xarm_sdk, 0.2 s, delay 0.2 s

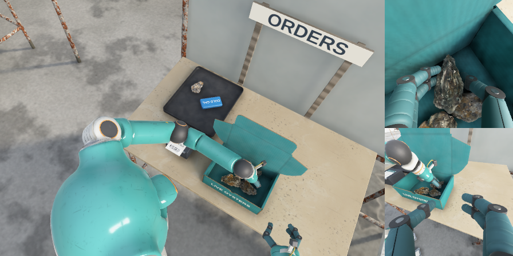R 495 -255 1005, 49 72 -50, 83 -56 0, 50, tips 0 -34 145, 12 33 147, -12 33 147. L 578 -7 833, 47 3 -88, 0 -100 -4, 34, tips 0 28 145, 12 -23 146, -12 -24 147. Base. Camera 82 -283 2031, 25 44 -86, 91 -40 5
right.set_servo_cartesian([494.6, -255.0, 1004.9, 179.8, -59.8, 56.1])
right.set_gripper_position(334)
right.move_thumb(0.0, -34.1, 145.5)
right.move_index(11.5, 32.6, 146.8)
right.move_middle(-11.5, 32.6, 146.8)
left.set_servo_cartesian([578.4, -6.6, 833.4, -177.5, -28.3, -1.2])
left.set_gripper_position(229)
left.move_thumb(0.0, 27.8, 145.2)
left.move_index(11.5, -22.6, 146.1)
left.move_middle(-11.5, -24.0, 146.9)
base.move(0.0, 0.0, 0.0)

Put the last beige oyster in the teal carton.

right.set_servo_cartesian([494.6, -255.0, 1004.6, 179.9, -59.9, 56.0])
right.set_gripper_position(337)
right.move_thumb(0.0, -34.5, 145.7)
right.move_index(11.5, 33.4, 146.7)
right.move_middle(-11.5, 33.4, 146.7)
left.set_servo_cartesian([578.1, -6.9, 831.7, -177.6, -28.3, -1.1])
left.set_gripper_position(322)
left.move_thumb(0.0, 35.4, 145.2)
left.move_index(11.5, -31.8, 146.1)
left.move_middle(-11.5, -33.7, 146.0)
base.move(-0.1, 0.0, 0.0)
